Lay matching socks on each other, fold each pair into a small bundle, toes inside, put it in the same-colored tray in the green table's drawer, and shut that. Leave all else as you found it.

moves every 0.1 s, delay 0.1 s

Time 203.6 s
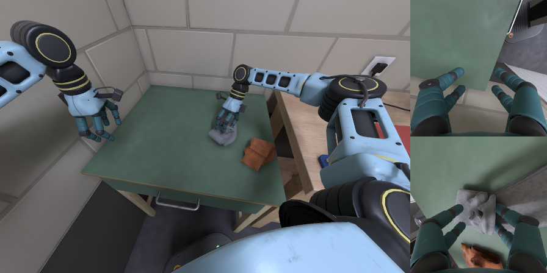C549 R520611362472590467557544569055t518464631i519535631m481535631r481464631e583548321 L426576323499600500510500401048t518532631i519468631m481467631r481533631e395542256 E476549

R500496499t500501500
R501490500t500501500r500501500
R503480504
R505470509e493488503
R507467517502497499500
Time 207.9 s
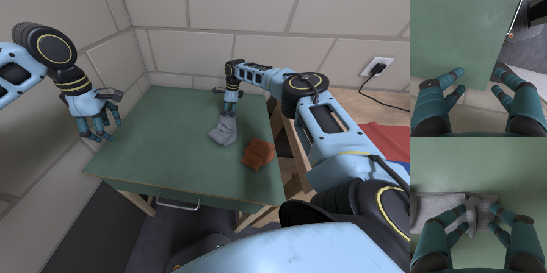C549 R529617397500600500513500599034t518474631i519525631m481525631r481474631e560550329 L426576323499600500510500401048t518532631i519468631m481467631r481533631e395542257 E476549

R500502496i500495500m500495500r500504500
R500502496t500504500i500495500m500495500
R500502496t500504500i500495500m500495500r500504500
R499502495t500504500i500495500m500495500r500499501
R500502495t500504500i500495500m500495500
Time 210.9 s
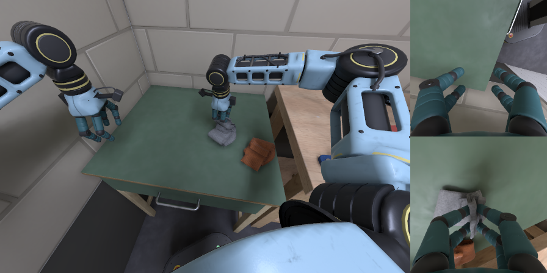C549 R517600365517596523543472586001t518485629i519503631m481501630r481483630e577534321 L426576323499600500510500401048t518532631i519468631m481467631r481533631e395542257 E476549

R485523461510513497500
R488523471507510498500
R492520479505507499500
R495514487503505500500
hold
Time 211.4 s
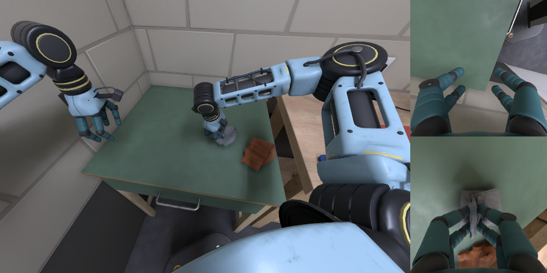C549 R512608353524591532554460574001t517485629i519503631m481501630r481483630e571534323 L426576323499600500510500401048t518532631i519468631m481467631r481533631e395542256 E476549

R499503496
R500501498m500463466
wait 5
R501500499
hold
hold
hold
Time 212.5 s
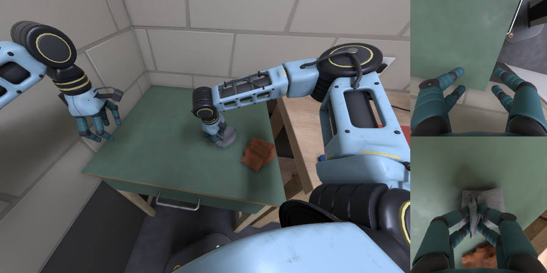C549 R512610352525591532555459573001t517485629i519503631m481501630r481483630e570534324 L426576323499600500510500401048t518532631i519468631m481467631r481533631e395542256 E476549

hold
Rt501524487i500465470m500467471r500536477
Rt501509495i500486488m500488489r500519491
Rt501488501i500518500m500520500r500493500
Rt501479502i500533501m500534501r500481502
Rt501476503i500536501m500536501r500476503
Rt501486501i500525500m500525500r500482501
Rt500496500i500510499m500510500r500493500
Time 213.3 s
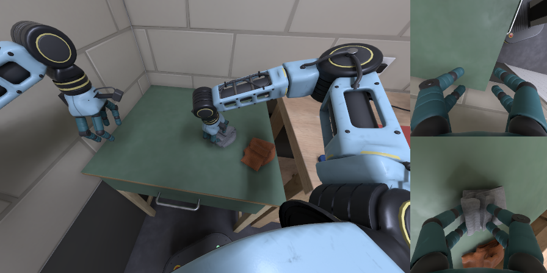C549 R512610352525591532555459573043t518468631i519527632m481527631r481471631e570534324 L426576323499600500510500401048t518532631i519468631m481467631r481533631e395542257 E476549

Ri500501500m500501500
R500496499r500501500
R499490498t500504500i500492500m500492500r500508500
R498480497t500508499i500487499m500487499r500513499
R498469497t500508499e501486495
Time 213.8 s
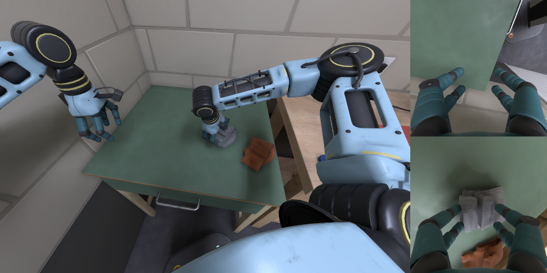C549 R511608352524591532555459573052t518465631i519534631m481534631r481466631e570534324 L426576323499600500510500401048t518532631i519468631m481467631r481533631e395542256 E476549

R501463500496500503500t500507499r500508499
R506467505489500509500t500497501i500506501m500506501r500493501
R511475510482501514500t500492501i500511501m500511501r500489501
R516484514478501517500t500492501
R516489516479501517500
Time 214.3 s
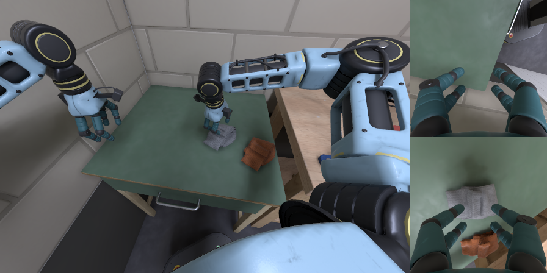C549 R513597353516596521558473577049t518466631i519532631m481532631r481468631e576531321 L426576323500600500510500401048t518532631i519468631m481467631r481533631e395541257 E476549

R514493514482501515500
R510495510487501511500
R506497505
R503498502
R501499500499500501500
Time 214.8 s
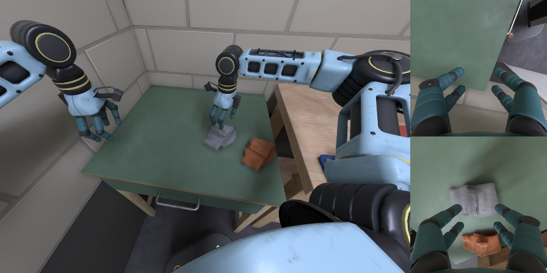C549 R517595357501600501561499579056t518464631i519536631m481536631r481464631e583535319 L426576323499600500510500401048t518532631i519468631m481467631r481533631e395541256 E476549

hold
R500499499
hold
R500504499t500502500i500496500m500496500r500504500
R500513498t500510499i500485498m500485498r500515498
R500526497t500504499i500494499m500494499r500506499
R499539497t500501500i500501500m500501500r500499500e497509504
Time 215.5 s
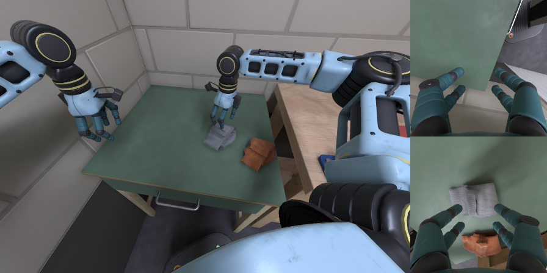C549 R517596357500600501561500579049t518466631i519532631m481532631r481468631e583536319 L426576323499600500510500401048t518532631i519468631m481467631r481533631e395541257 E476549

R499544497
R499541497
R499533497t500499500
R499523497
R500516498500500500500
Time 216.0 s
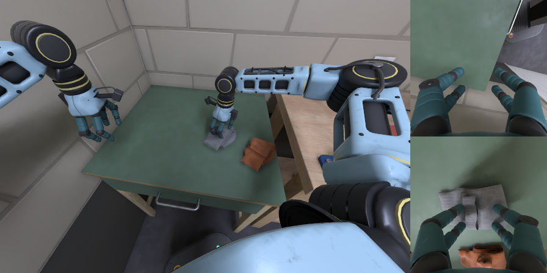C549 R517611357500600500561500579049t518468631i519533631m481533631r481467631e582540320 L426576323499600500510500401048t518532631i519468631m481467631r481533631e395542256 E476549

R500511498
R500507499
R500505499
hold
hold
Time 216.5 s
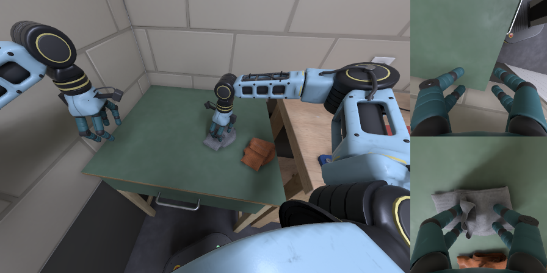C549 R516615357501600501561499579049t518467631i519533631m481533631r481467631e582541321 L426576324499600500510500401048t518532631i519468631m481467631r481533631e395542257 E476549

hold
R501503499499500501500
Rt500505500i500495500m500495500r500505500
hold
Rt500505500
Rt500505500i500495500m500496500r500505500
R500503498t500505500m500496500r500505500
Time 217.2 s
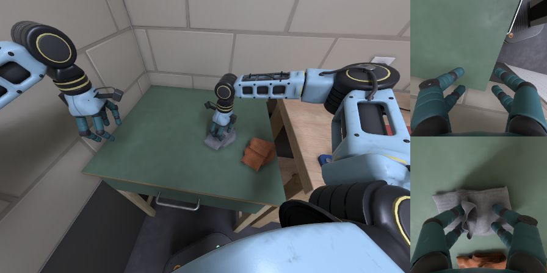C549 R516615357500600501561499579043t518472631i519531631m481531631r481470631e582542321 L426576324499600500510500401048t518532631i519468631m481467631r481533631e395542257 E476549

Rt500505500i500495500r500505500
Rt500505500m500496500r500505500
Rt500505500i500495500r500505500
Rt500505500m500499501r500505500
Rt500505500i500501500m500501501r500505500
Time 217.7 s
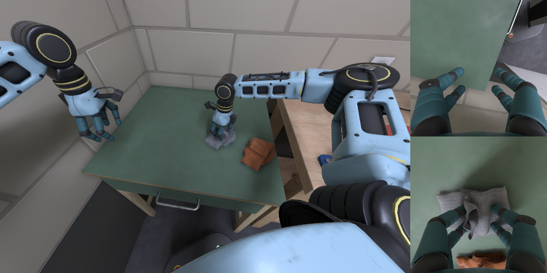C549 R516615357500600501561499579033t518478631i519528631m481530631r481476631e582542321 L426576324499600500510500401048t518532631i519468631m481467631r481533631e395542257 E476549

Rt500505500i500501500r500505500
Rt500505500r500505500
Rt500506500r500506500
Rt500506500r500506500
Rt500506500r500506500
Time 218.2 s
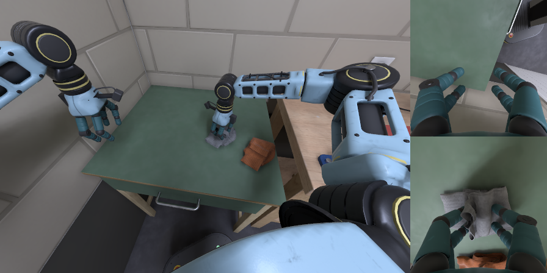C549 R516615357500600501561499579028t518485631i519530631m481531631r481481631e582542321 L426576324499600500510500401048t518532631i519468631m481467631r481533631e395542257 E476549

Rt500506500r500506500
Rt500506499r500506499
Rt500507499r500506499
Rt500507499i500500501r500506499
Rr500506500
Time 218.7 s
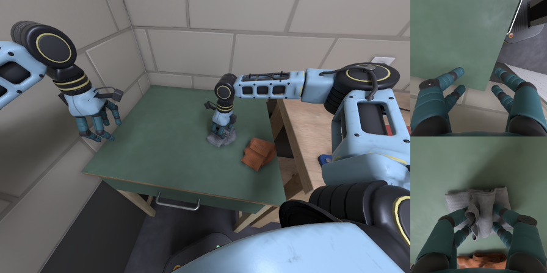C549 R516615357500600501561499579021t518492631i519530631m481532631r481488631e582542321 L426576324499600500510500401048t518532631i519468631m481467631r481533631e395542257 E476549

Rt500506500r500505500
Rt500505500i500499500r500505500
Rr500506500
Rr500506499
Rr500507500
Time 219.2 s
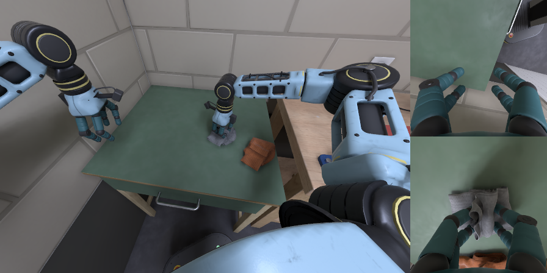C549 R516615357500600501561499579018t518497632i519532632m481532631r481493632e582542321 L426576324500600500510500401048t518532631i519468631m481467631r481533631e395542257 E476549

Rt500504498i500496499m500497499r500505498
Rt500509496i500488498m500488498r500511495
Rt500513493i500480495m500481496r500517490
Rt500514492i500478494m500478495r500518489
hold
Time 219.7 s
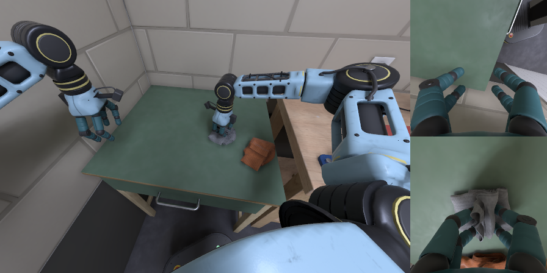C549 R516615357500600501561499579011t518502630i519529631m481527630r481502628e582542321 L426576324499600500510500401048t518532631i519468631m481467631r481533631e395542257 E476549

Rt500511494r500512493
hold
R500501498
R500498498
R500492498
R500485499
R500475499
R500463499i500480495
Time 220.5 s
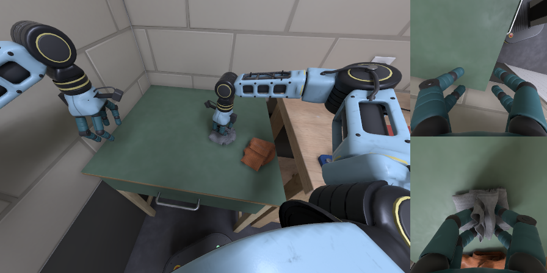C549 R516613356500600500561500579009t518502630i519528630m481526630r481503628e582541321 L426576323499600500510500401048t518532631i519468631m481467631r481533631e395542257 E476549

R500455499e501484496
R500453498
R500457499
R500465499
R500474499
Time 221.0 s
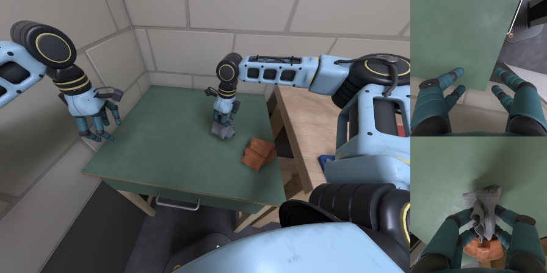C549 R517598356500600500561500579009t518502630i519528631m481525630r481503628e584536319 L426576323499600500510500401048t518532631i519468631m481467631r481533631e395542257 E476549

hold
hold
hold
hold
hold
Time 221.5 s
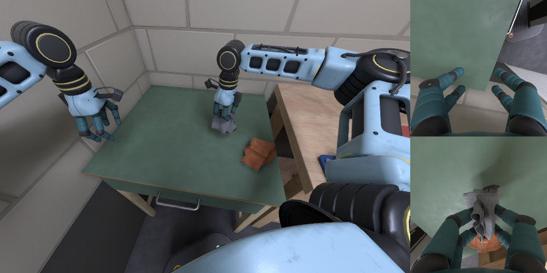C549 R517592356500600500561500579009t518502630i519528631m481525630r481503628e583535318 L426576323499600500510500401048t518532631i519468631m481467631r481533631e395542256 E476549

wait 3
B498501501
B496502502
B495503502
B494503503
B493503503
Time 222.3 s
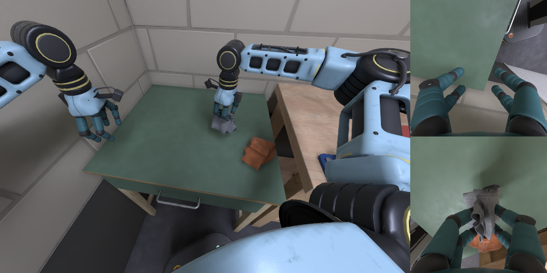C549 R517592356500600500561500579009t518502630i519528631m481525630r481503628e583535319 L426576323499600500510500401048t518532631i519468631m481467631r481533631e395542257 E476549

B492504504
R500499499 B491505504
B490505504
B490504504
B491504504
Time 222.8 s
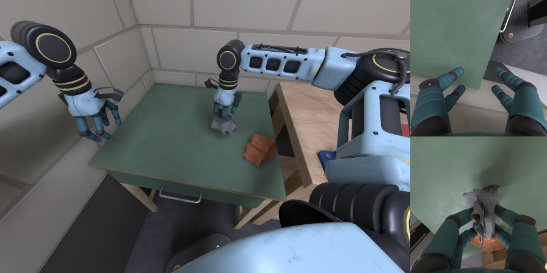C549 R517592356500600500561500579009t518502630i519528631m481525630r481503628e584535319 L426576323499600500510500401048t518532631i519468631m481467631r481533631e395542257 E476549

B491505504
B491505503
B492504503
B493503503
B495503503
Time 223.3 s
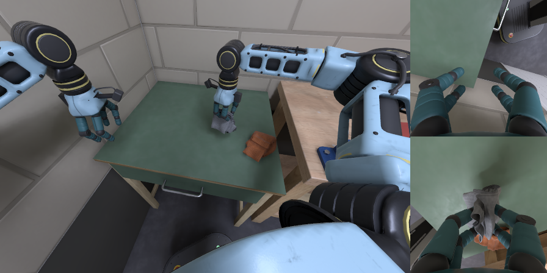C549 R517591357500600500561500579009t518502630i519528631m481525630r481503628e584535319 L426576323499600500510500401048t518532631i519468631m481467631r481533631e395542257 E476549

B496502502
hold
B499500500
B499501500
B498501501
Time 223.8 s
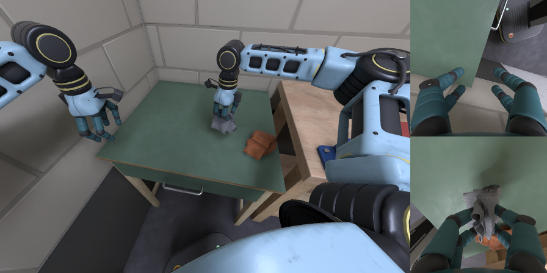C549 R516592357500600500561500579009t518502630i519528631m481525630r481503628e583535319 L426576323499600500510500401048t518532631i519468631m481467631r481533631e395542257 E476549

B497502502
B496502502
B495503502
B493503503
B492503503
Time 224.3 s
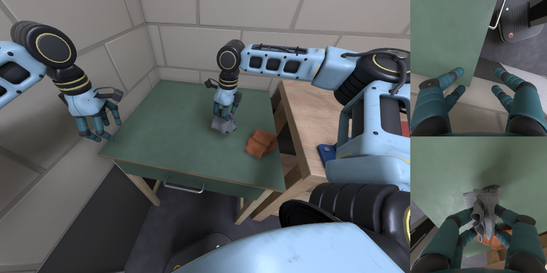C549 R517592356500600500561500579009t518502630i519528631m481525630r481503628e583535319 L426576323499600500510500401048t518532631i519468631m481467631r481533631e395542257 E476549

B492504503
R500499498 B492505504
B491505504
B490504504
B490505504
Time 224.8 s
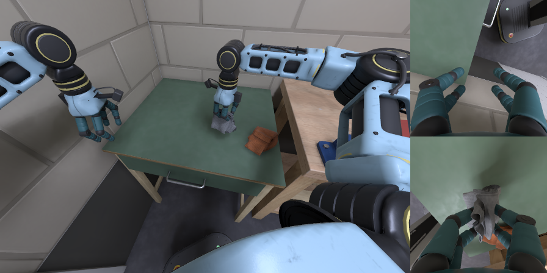C549 R517592356500600500561500579009t518502630i519528631m481525630r481503628e584535319 L426576323500600500510500401048t518532631i519468631m481467631r481533631e395542257 E476549

B490505505
B490505504
B491504504
B491504504
B492504504
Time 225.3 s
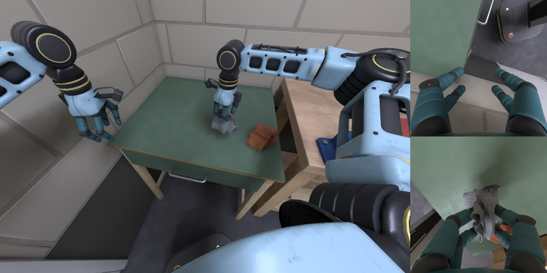C549 R516592356500600500561500579009t518502630i519528631m481525630r481503628e584535319 L426576323499600500510500401048t518532631i519468631m481467631r481533631e395542257 E476549

B492504503
B494503502
B495503502
B496502502
B496502502
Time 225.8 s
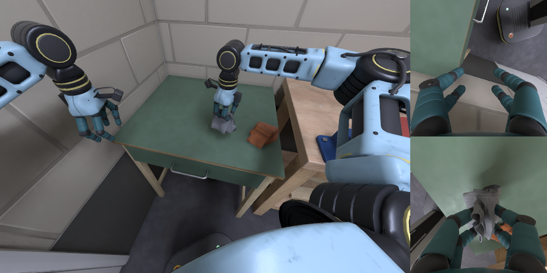C549 R516592357500600500561500579009t518502630i519528631m481525630r481503628e583535319 L426576323499600500510500401048t518532631i519468631m481467631r481533631e395542257 E476549

hold
hold
B499500500
B498501501
B496502502
